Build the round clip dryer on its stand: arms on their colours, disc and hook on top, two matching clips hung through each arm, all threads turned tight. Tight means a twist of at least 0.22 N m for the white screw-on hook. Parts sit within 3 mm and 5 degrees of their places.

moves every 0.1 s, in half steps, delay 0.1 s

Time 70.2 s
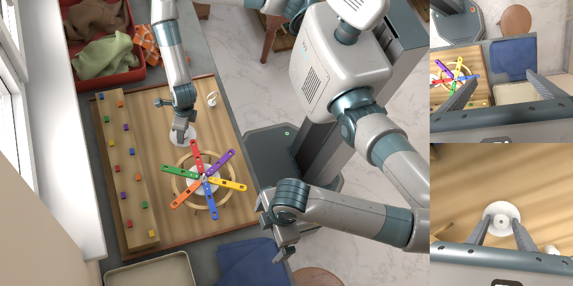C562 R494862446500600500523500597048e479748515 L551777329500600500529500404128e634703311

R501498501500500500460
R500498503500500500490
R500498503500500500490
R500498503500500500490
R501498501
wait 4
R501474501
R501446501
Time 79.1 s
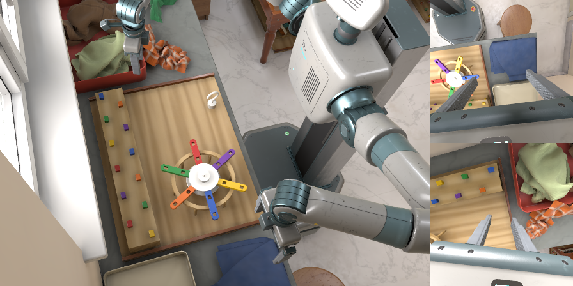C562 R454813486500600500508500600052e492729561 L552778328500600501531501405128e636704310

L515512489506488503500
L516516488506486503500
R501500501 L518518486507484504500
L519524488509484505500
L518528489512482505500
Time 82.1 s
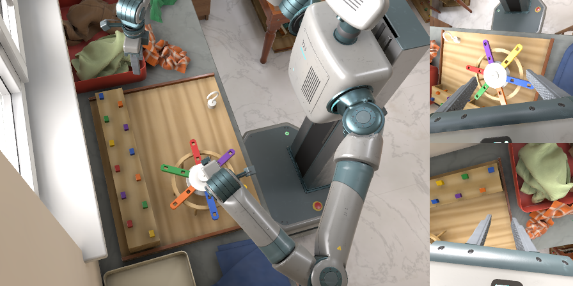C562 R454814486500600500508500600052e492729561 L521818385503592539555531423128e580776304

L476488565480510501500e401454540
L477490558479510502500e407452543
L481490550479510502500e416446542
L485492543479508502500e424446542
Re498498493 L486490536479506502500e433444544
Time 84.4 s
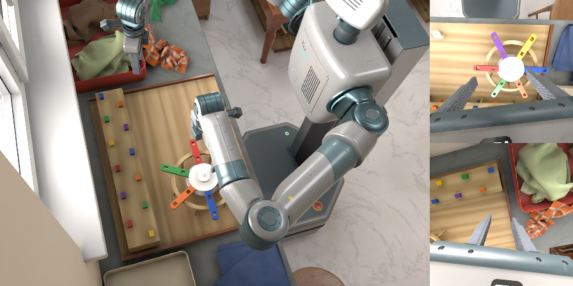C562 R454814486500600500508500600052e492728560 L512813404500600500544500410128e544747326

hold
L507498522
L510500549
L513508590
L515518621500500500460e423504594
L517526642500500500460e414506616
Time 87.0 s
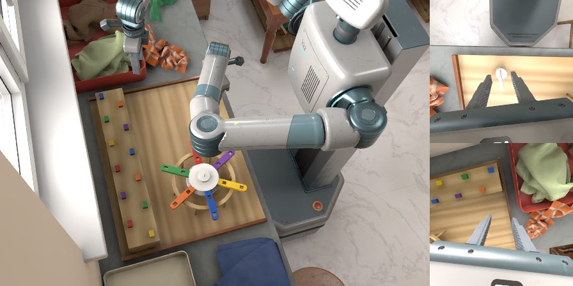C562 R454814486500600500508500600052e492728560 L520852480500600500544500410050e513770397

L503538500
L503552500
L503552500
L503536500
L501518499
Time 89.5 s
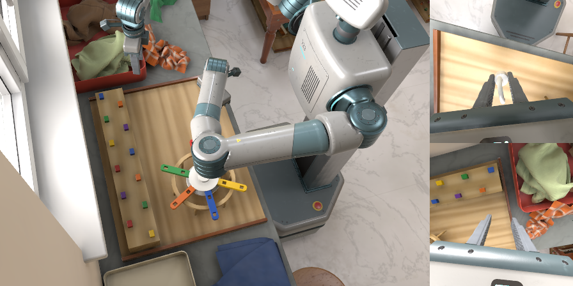C562 R453813486500600500508500600052e492728560 L518849458500600501569501427033e517768374

L490450365499446499500
L489450363499446499500
L489450363499446499500e562460372
L489450363499446499500
L490450365499446499500
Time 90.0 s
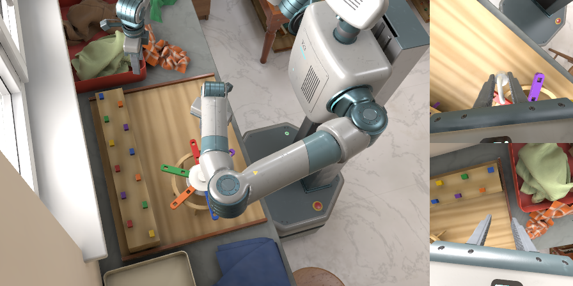C562 R453814486500600500508500600052e492728560 L516839428500600501592500462033e529760345

L489450366500446500500
L489452366499446501500
L491456370499448499500
L492472393499458499500
L495492422499470499500
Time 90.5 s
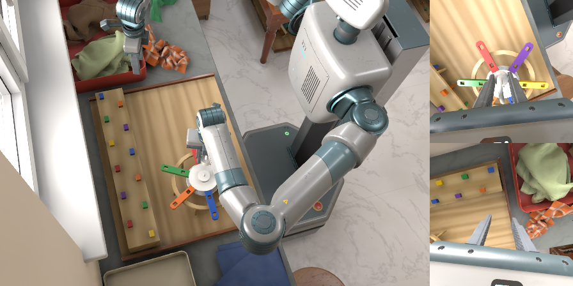C562 R454813486500600500508500600052e492728561 L513829400500600501600500500033e548754322

L498504458499484501500
hold
L501500496499498501500
L501498501
hold
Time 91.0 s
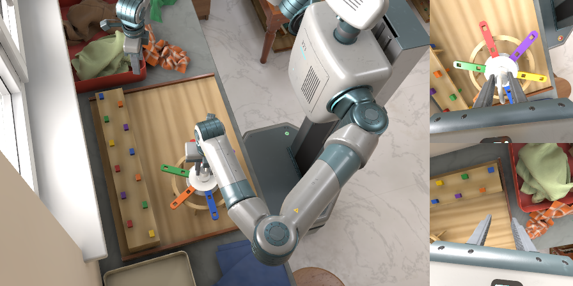C562 R454813486500600500508500600052e492728560 L512830394500600500600500508033e552755319

L501500501
L503510500e497502503
L503522500
L501528499
L500526500
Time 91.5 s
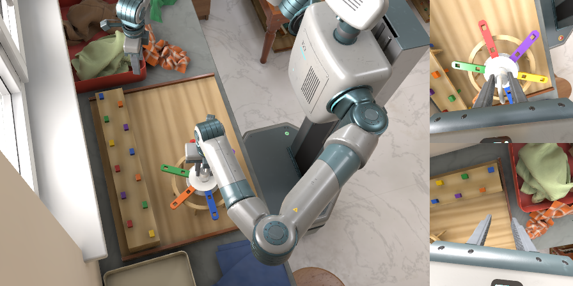C562 R454814486500600500508500600052e492728560 L512833394500600500600500508033e551756319

L501518499
hold
hold
hold
L501506501
L501510501500508500500
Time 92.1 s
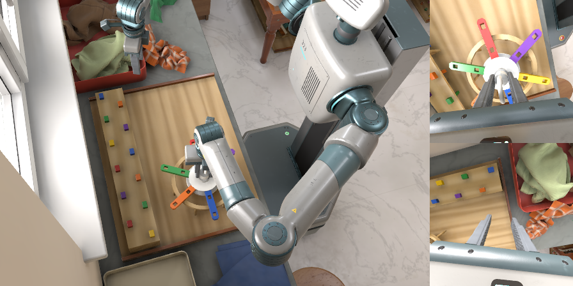C562 R454813486500600500508500600052e492728560 L512835394500600500600500508033e551757319

L501510501500546500500
L501510501500592500500
L503510500500624500500e499500501
L503510500500636500500e497496503
L503510500500640500500e497498503
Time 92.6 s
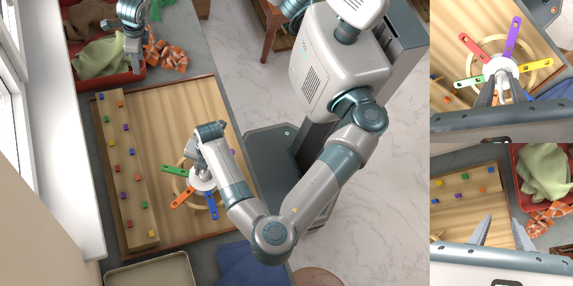C562 R454813486500600500508500600052e492728560 L512835394500600500585500447033e551756320

L503510500500640500500e497502503
L503510500500640500500e497504503
L503510500500640500500e497500500
L503510500500640500500e497502503
L503510500500640500500e497502503
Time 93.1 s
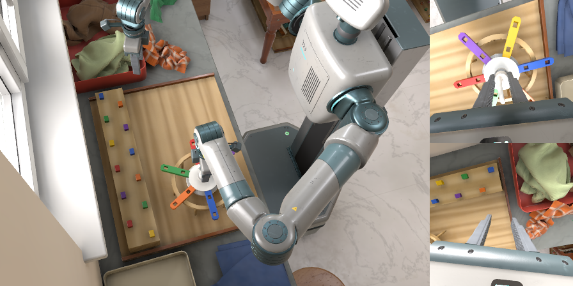C562 R454813486500600500508500600052e492727560 L512835394500600500495500400033e551755320

L503510500500640500500e497504503
L501510501500640500500e497500500
Re497496497 L501510501500640500500e500500503
L501510501501640501500e499500501
L503510500500640500500e499504501
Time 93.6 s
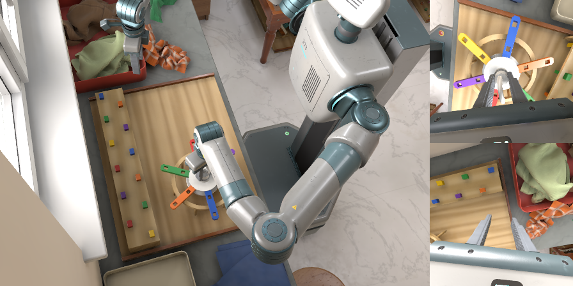C562 R454814486500600500508500600052e492728560 L512835394500600500411500454033e551753320

L503510500500640500500e499500501
L503510500500640500500
L501510501501640501500
L501510501500640500500
L501510501500640500500e499502499
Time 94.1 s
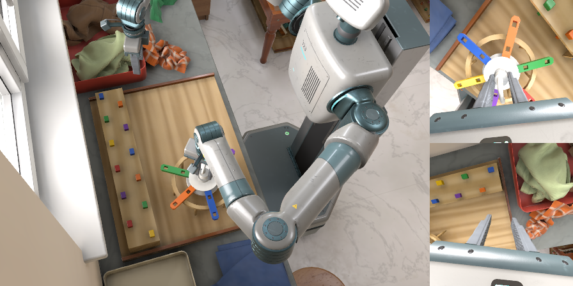C562 R454813486500600500508500600052e492728560 L512835394500600500416500555033e551753320

L501510501500640500500e499500501
L501510501500640500500e497500503
L501510501500640500500e497502503
L501510501500640500500e500502497
L501510501501640501500e497502503
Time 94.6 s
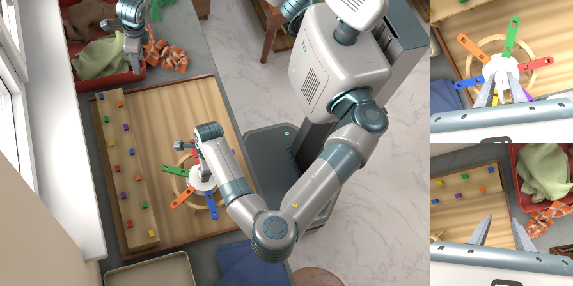C562 R454813486500600500508500600052e492728560 L512835394500600500506500600033e550751320

L501508501500638500500
L501506501500638500500
L501502501500606500500
L501498501500562500529
hold
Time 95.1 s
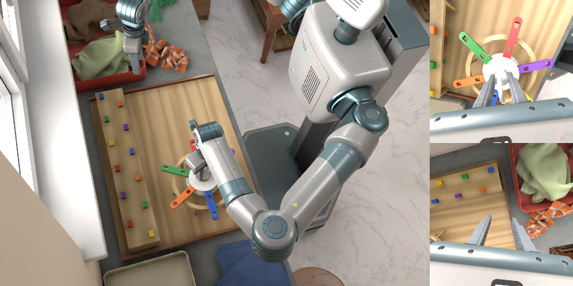C562 R454814486500600500508500600052e492728560 L512835394500600500580500560053e550751321

L503496500
hold
L503496500501498501500
L503498500501466501500
L501498499500420500500e499498501
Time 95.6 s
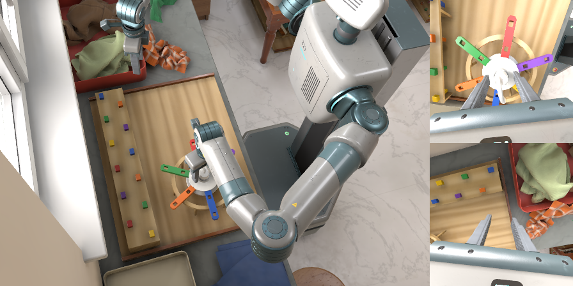C562 R454813486500600500508500600052e492728560 L512834394500600500579500561062e551751320

L501500499500382500500
L500498500500366500500
L501498501500362500500
L503498500500360500500e497504503
L503500500500360500500
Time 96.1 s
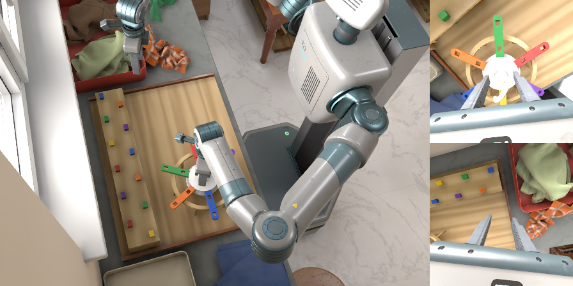C562 R454813486500600500508500600052e492728560 L512834394500600500495500600062e551751320

L503500500500360500500
L503498500500362500500e497504503
L503498500500360500500
L503498500500360500500
L501500501500360500500e497502503
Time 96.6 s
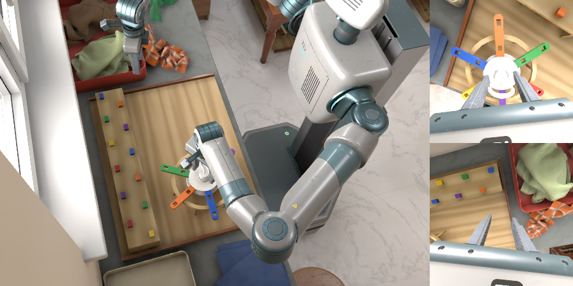C562 R454813486500600500508500600052e492728560 L512834394500600500410500544062e551752320

L500498500500362500500
L500498500500362500500
L503498500500360500500
L503500500500360500500
L503498500500360500500e497504503
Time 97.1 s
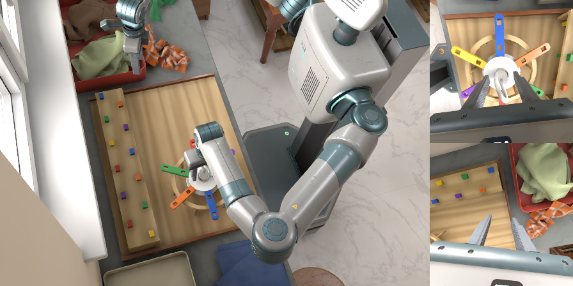C562 R454813486500600500508500600052e492728560 L512835394500600500425500434062e551753320

L503498500500362500500
L503498500500362500500
L501498501500360500500e499504499
L501498501500360500500
L501500501500360500500
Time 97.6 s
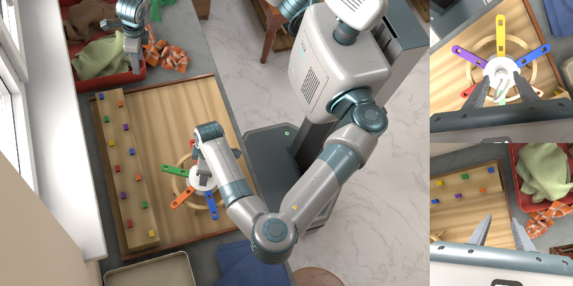C562 R453813486500600500508500600052e492727560 L512834394500600500521500402062e551753320

L503502500500360500500e500506500
L501498499501360501500
L501496499501362501500
L503496500500362500500
L503500500501360499500e497504500
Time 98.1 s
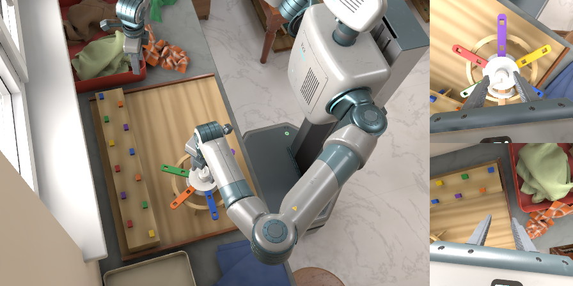C562 R454813486500600500508500600052e493729561 L512834394500600500592500460062e551754320

L501500501500382500500
L501498501500426500500
L503500500
hold
hold
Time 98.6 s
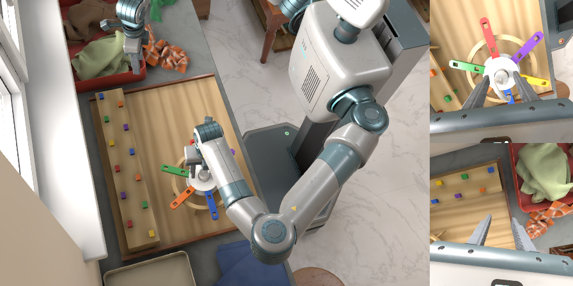C562 R454814486500600500508500600052e492727560 L512834394500600500599500513062e551754320

hold
L503498500501500501460
L501498501501500501460
L501500501500500500460
L501500501500500500490
L501502501500500500490
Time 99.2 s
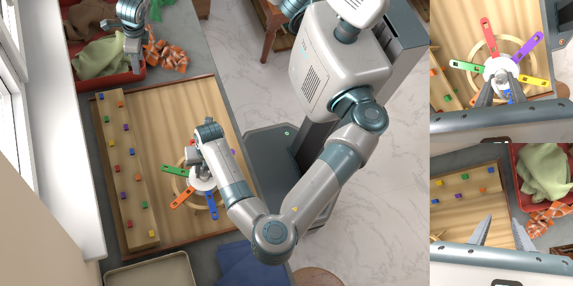C562 R454813486500600500508500600052e492727560 L512834394500600500599500513032e551755320

L503508500500500500490
L503512500500522500500
L501514501500566500500
L501514501500608500500
Re500502497 L501514501500632500500e497502503
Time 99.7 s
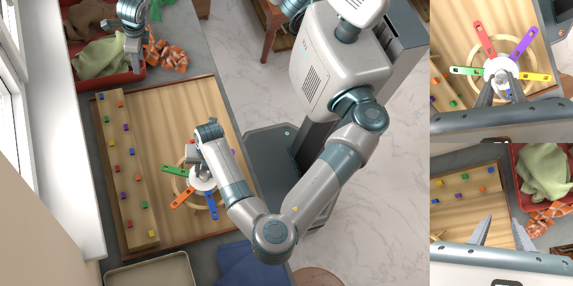C562 R454813486500600500508500600052e492727560 L512834394500600500598500482032e551755320

L503514500500640500500e496498504
L503514500500640500500e496500504
L503514500500640500500e496504504
L503514500500640500500e496504504
L503514500500642500500e496504502
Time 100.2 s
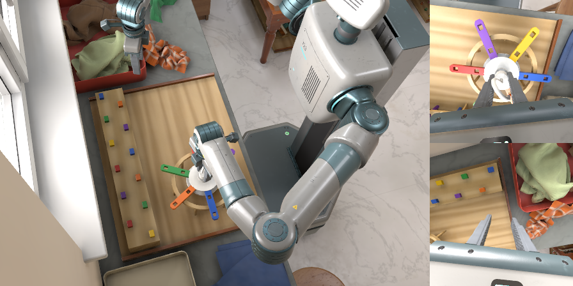C562 R454814486500600500508500600052e492728560 L512834394500600500533500406032e551753320

Re497502497 L503514500500642500500e499504501
L503514500501642501500e499504501
L503514500501642501500e500506500
L503514500500640500500e497504503
L503514500500640500500e497504500
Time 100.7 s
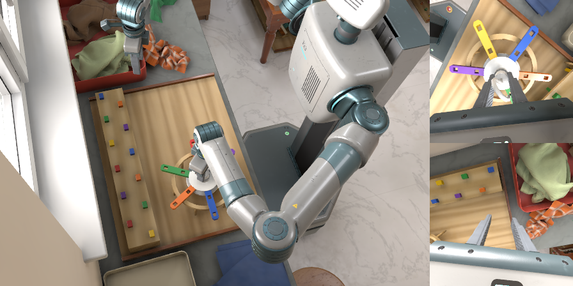C562 R454813486500600500508500600052e492728560 L512835394500600500433500426032e550752320

L503514500500640500500e499506501
L503514500501642501500e500504500
L503514500501642501500
L503514500500642500500
L503514500500640500500
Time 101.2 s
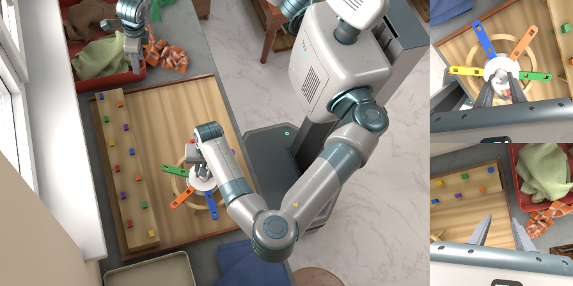C562 R454813486500600500508500600052e492728560 L512835394500600500403500522032e550751320

L503514500500640500500e499504499
L503514500501640501500e500502500
L503514500500642500500e497500503
L501514499500642500500e497506503
L501514499500642500500e497506503
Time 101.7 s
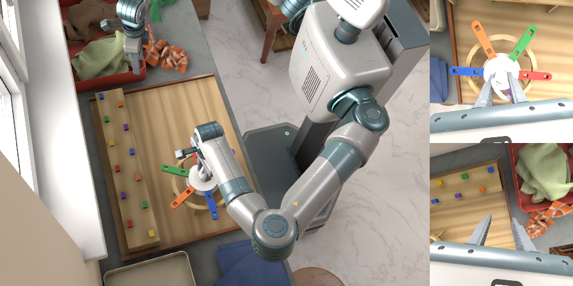C562 R454814486500600500508500600052e492728560 L512835394500600500472500596032e550749321

L501514499500640500500e497506503
L501512501500640500500e499506499
L501510501500642500500e499504499
L501508501500632500500e499502499
L501504501500590500500
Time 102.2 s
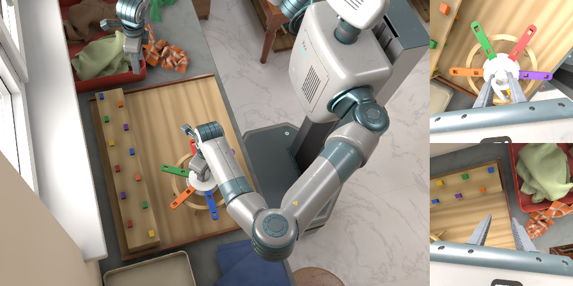C562 R454813486500600500508500600052e492727560 L512835394500600500569500572032e550749321

L501500501500544500530
hold
hold
hold
L503496500500490500500
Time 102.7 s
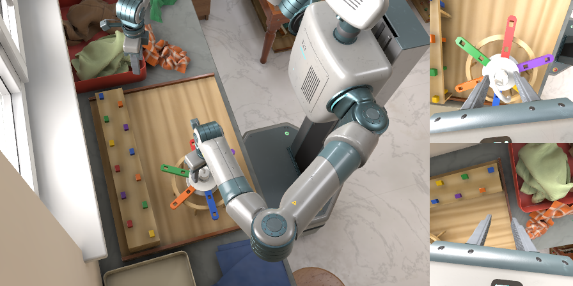C562 R454813486500600500508500600052e492727560 L512835394500600500582500557062e550749321

L501498499500450500500
L501498499500406500500
L501500499500376500500e500502500
L503500500500364500500
L503498500500362500500
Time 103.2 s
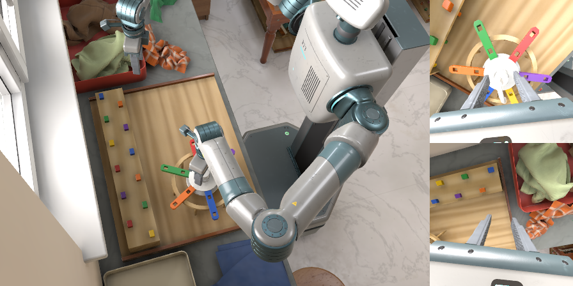C562 R454814486500600500508500600052e492728560 L512835394500600500529500596062e550749321

L503498500500362500500
L503498500500362500500e499502501
L503500500500362500500
L501498501500364500500
L503500500500364500500
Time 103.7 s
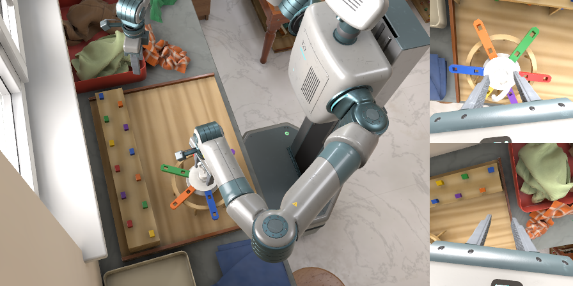C562 R454813486500600500508500600052e492728560 L512835394500600500432500573062e551750320

L501500499500362500500e497504503
L503500500500362500500
L501498501500362500500
L503498500500364500500e499504501
L501498499500362500500
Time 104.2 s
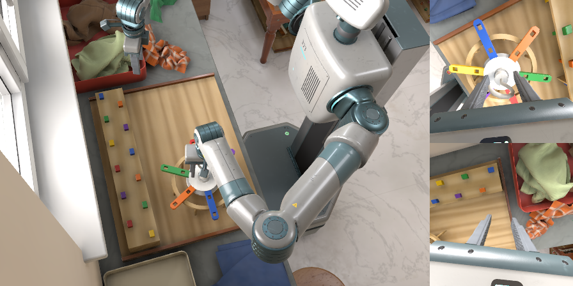C562 R454813486500600500508500600052e492728560 L512835394500600500403500478062e551751320

L501498499500362500500
L501498501500362500500e496502504
L501500501500364500500
L501500501500364500500
L503498500501374499500
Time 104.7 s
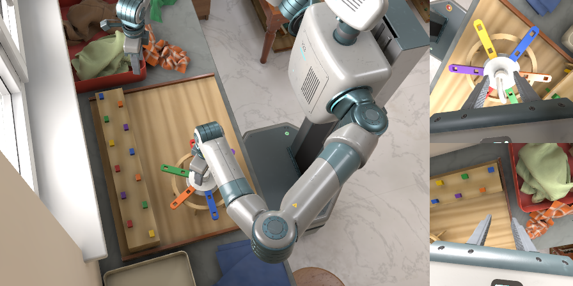C562 R454813486500600500508500600052e492728560 L512835394500600500470500404062e551751320

L503498500501412499500
hold
hold
hold
hold
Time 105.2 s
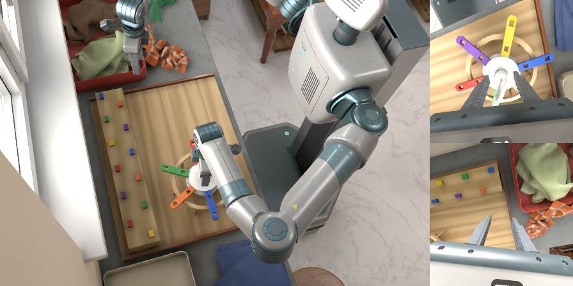C562 R454813486500600500508500600052e492728560 L512835394500600500509500400062e551752320

L503498500499500501460
L503498500499500501460
L503498500500500500460
L503498500500500500490
L500500500500500500490
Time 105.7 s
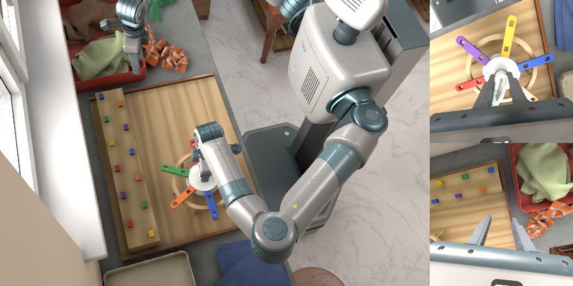C562 R454813486500600500508500600052e492728560 L512835394500600500509500400032e551752320

L501506501500500500490
L501512501500512500500
L503512500500552500500e496502504
L503512500500594500500e496500502
L503514500500624500500e496500504
L503514500500636500500e497502500
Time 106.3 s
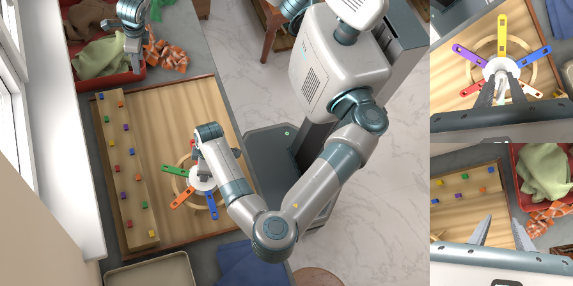C562 R454813486500600500508500600052e492727560 L512835394500600500474500403032e550751320

L503512500500640500500e496506504
L503512500500640500500e499506499
L503512500500638500500e497504503
L503512500500638500500e497502503
L503512500500638500500e497504503
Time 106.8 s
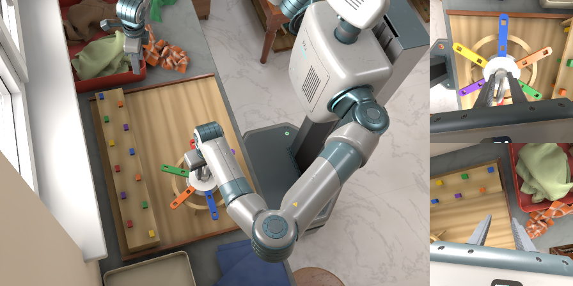C562 R454813486500600500508500600052e492728560 L512835394500600500404500474032e550750321

L503512500500640500500e499506499
L503512500501640501500e497506503
L503512500501640501500e499506501
L501514501500638500500e499506499
L501514501500638500500e499506499
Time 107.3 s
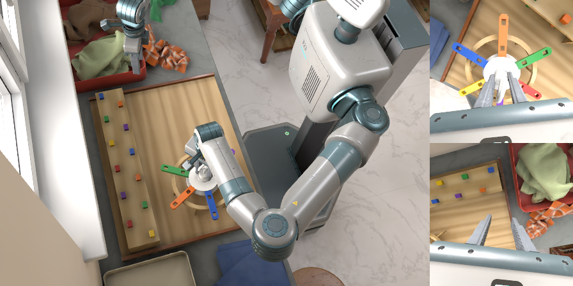C562 R454814486500600500508500600052e492728560 L512835394500600500429500570032e550749321

L501514501501638501500e497506503
L503514500500640500500e497504503
L503514500500640500500e497504503
L503512500500640500500
L503510500500638500500
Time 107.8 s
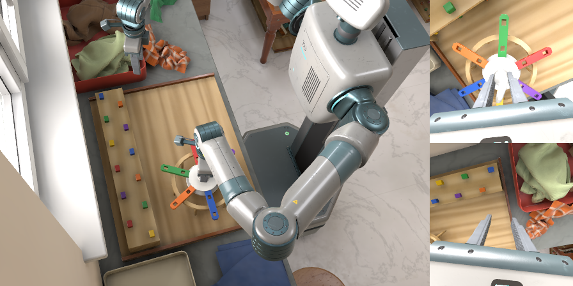C562 R454814486500600500508500600052e492728560 L512835394500600500525500597032e550748321

L503506500500628500500
L503502500500588500500
L503500500500544500530
hold
hold
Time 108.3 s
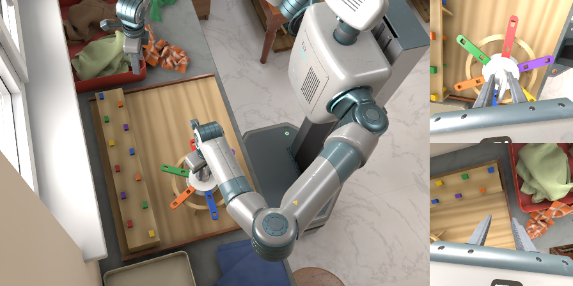C562 R453814486500600500508500600052e492728560 L512835394500600500581500558053e550748321

L501498501
L501498501500490500500
L500498500500450500500e497494503
L501498499500404500500
L503498500500374500500
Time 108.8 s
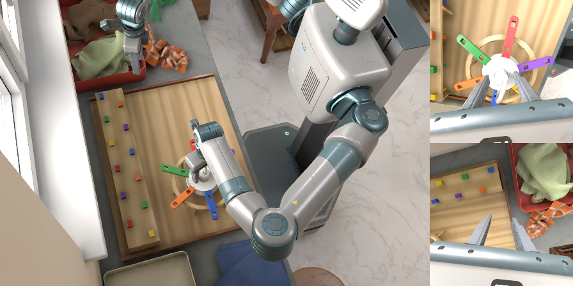C562 R454813486500600500508500600052e492728560 L512835394500600500571500570062e550747321

L503498500500364500500
L503498500500362500500e500506497
L501500499500360500500
L501500501500360500500e497498503
L501500501500360500500
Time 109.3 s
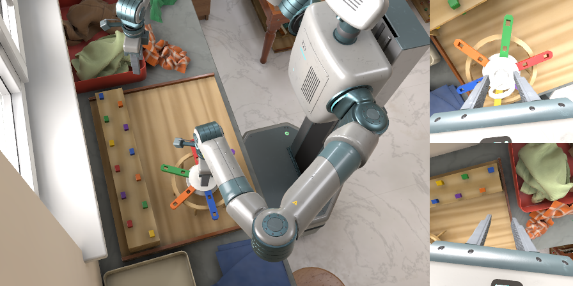C562 R453813486500600500508500600052e492727560 L512835394500600500476500597062e550748321

L501498501500360500500
L503496500500360500500
L503498500500360500500
L503500500500362500500e497502503
L503500500500362500500
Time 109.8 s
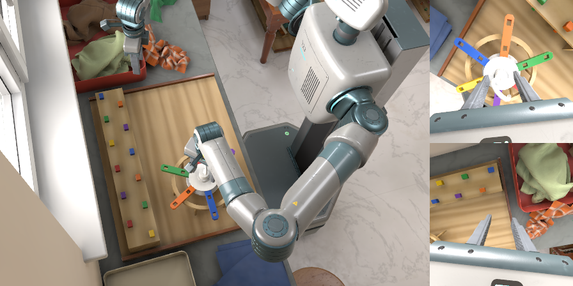C562 R454813486500600500508500600052e492728560 L512835394500600500403500526062e551749321

L501500499500362500500
L501498501500360500500
L503498500500360500500e496504504
L503498500500360500500
L501498499500360500500
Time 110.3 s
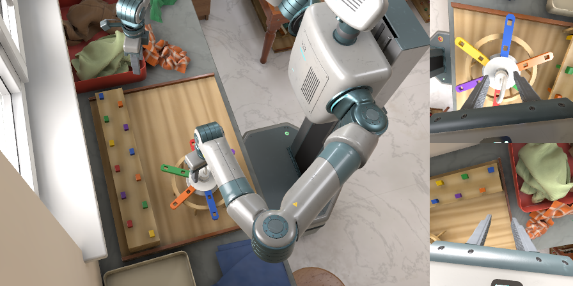C562 R454813486500600500508500600052e492728560 L512835394500600500430500428062e551749321

L503498500501360499500e497504503
L501498499501360499500
L503500500500362500500
L503500500500362500500e497506503
L501500501500360500500
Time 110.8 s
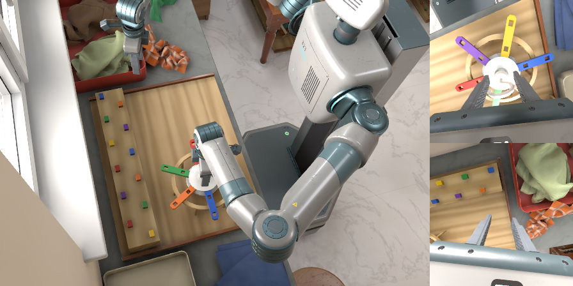C562 R454813486500600500508500600052e492728560 L512835394500600500528500404062e550750320

L501498501500360500500
L501498501500360500500e500504497
L503498500500362500500
L503498500500364500500
L503500500500398500500e499504501
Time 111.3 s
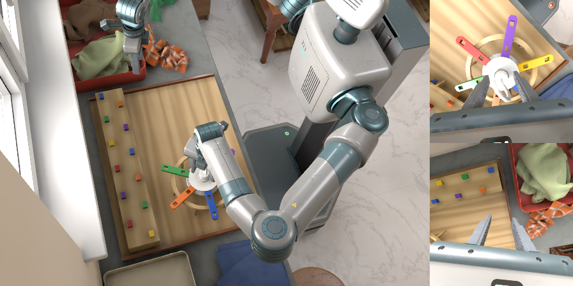C562 R454813486500600500508500600052e492727560 L512835394500600500598500478062e550751320

L500498500501444501500
hold
hold
L503498500
L503500500500500500460
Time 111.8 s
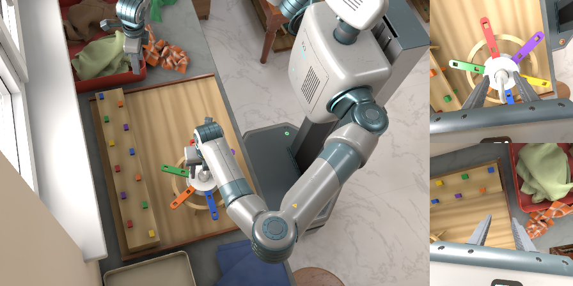C562 R454813486500600500508500600052e492728560 L512835394500600500599500513062e551751320

L503500500500500500460
L503500500500500500460
L501498501500500500490
L503498500500500500490
L503504500500500500490
L503510500500504500500
L503512500500538500500
